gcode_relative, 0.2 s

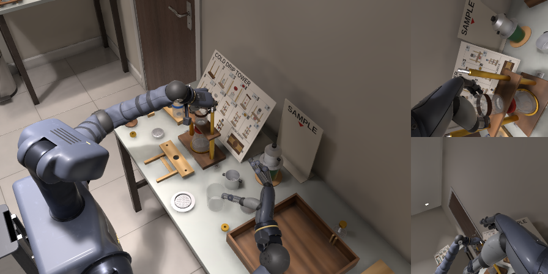R 469 -98 417, -24 97 -5, 87 24 43, 96, tips 15 -12 123, 21 106 124, 4 106 125, -13 107 122, -28 104 102. L 622 365 226, 13 45 -88, -95 30 1, 50, tips 15 -13 124, 24 -78 125, 6 -78 125, -10 -43 56, -22 -42 51. Base. Camera 70 -591 1251, 35 59 -73, 86 -51 0

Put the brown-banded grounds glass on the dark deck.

T2 G91 G1 X0.0 Y0.0 Z0.0 A0.0 B0.0 C0.0 S63.5
T2 M100 (thumb) -0.1 5.2 0.0
T2 M100 (index) 0.1 -5.9 0.0
T2 M100 (middle) 0.0 -6.7 0.0
T2 M100 (ring) 0.3 1.9 2.7
T2 M100 (little) 0.1 2.0 2.1
